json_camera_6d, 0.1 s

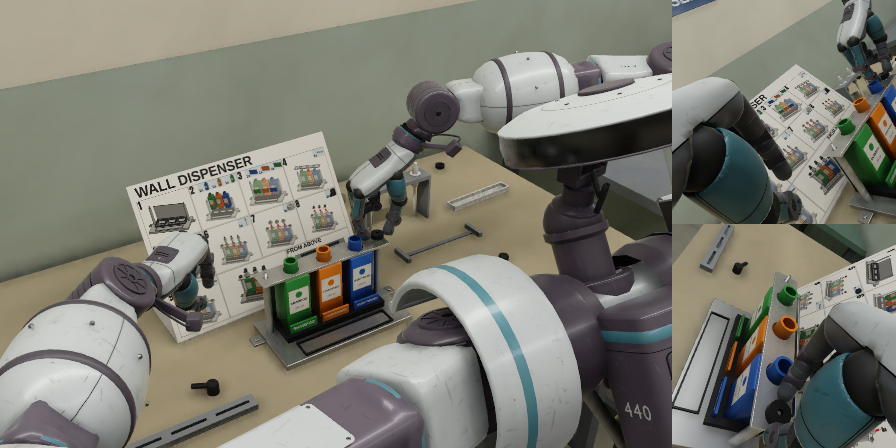R 76 10 1353, 3 85 53, -96 18 -23, 13, tips 21 34 153, 24 79 154, 9 55 78. L -207 102 1104, 11 49 87, -18 87 -46, 4, tips 21 -41 153, 24 -76 155, 8 -54 93. Base. Camera 1671, -2 -85 -52
{"right": {"position": [0.076, 0.010, 1.353], "rotation": [0.289, 0.497, -0.818, -0.957, 0.181, -0.228], "gripper": 0.013, "thumb": [0.021, 0.034, 0.153], "index": [0.024, 0.079, 0.154], "middle": [0.009, 0.055, 0.078]}, "left": {"position": [-0.207, 0.102, 1.104], "rotation": [0.977, 0.102, -0.187, -0.179, 0.868, -0.463], "gripper": 0.004, "thumb": [0.021, -0.041, 0.153], "index": [0.024, -0.076, 0.155], "middle": [0.008, -0.054, 0.093]}, "base": [0.000, 0.000, 0.000]}

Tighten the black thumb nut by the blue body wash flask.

{"right": {"position": [0.073, 0.010, 1.352], "rotation": [0.584, 0.401, -0.706, -0.811, 0.327, -0.486], "gripper": 0.012, "thumb": [0.021, 0.035, 0.153], "index": [0.024, 0.079, 0.154], "middle": [0.009, 0.055, 0.078]}, "left": {"position": [-0.207, 0.103, 1.104], "rotation": [0.977, 0.102, -0.187, -0.179, 0.869, -0.462], "gripper": 0.004, "thumb": [0.021, -0.041, 0.153], "index": [0.023, -0.076, 0.155], "middle": [0.008, -0.054, 0.093]}, "base": [0.000, 0.000, 0.000]}
